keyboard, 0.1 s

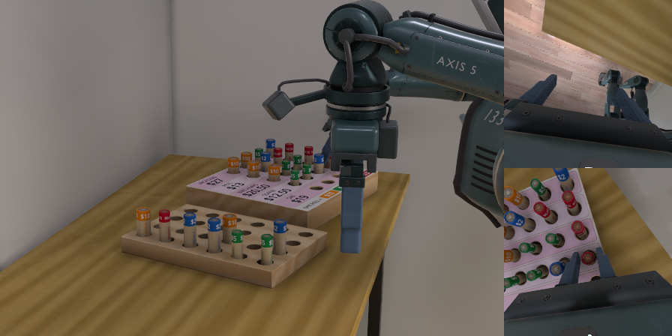R 176 512 1831, -38 87 30, 62 -1 79, 30. L 111 318 873, 0 100 0, 13 0 99, 110. Base. Camera 583, 0 28 96, 100 0 0

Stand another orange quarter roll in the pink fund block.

R> r8
